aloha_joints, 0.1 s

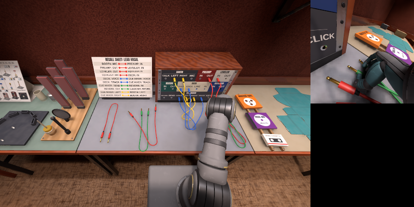R joints 15 60 -23 80 -15 3 83, 570 -335 4, 41 7 -91, 17 -98 0, 13, tips 14 21 90, 14 58 92, 5 37 63. Torso joints 560. Base. Head 0 49. Camera 18 159 709, 66 0 -75, 0 -100 0
[0.264, 1.046, -0.406, 1.401, -0.270, 0.055, 1.454, 0.17, 0.014, 0.021, 0.090, 0.014, 0.058, 0.092, 0.005, 0.037, 0.063, 0.560, 0.000, 0.000, 0.000, -0.001, 0.851]

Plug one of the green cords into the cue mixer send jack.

[0.269, 1.052, -0.402, 1.400, -0.269, 0.064, 1.454, 0.19, 0.014, 0.021, 0.090, 0.013, 0.060, 0.093, 0.005, 0.036, 0.063, 0.559, 0.000, 0.000, 0.000, -0.001, 0.851]
